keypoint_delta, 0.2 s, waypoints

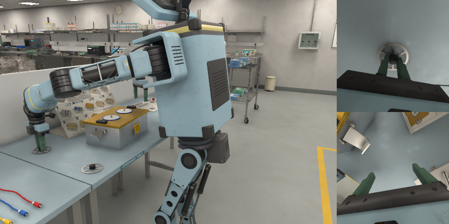R -174 364 1547, 0 100 0, -62 0 78, 104. L -593 492 1075, 0 100 0, 80 0 -59, 23. Base. Camera 510, 0 28 96, 100 -1 0

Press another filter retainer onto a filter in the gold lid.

R500499500499500501499499501 L500500500482500514518500487 B500500500
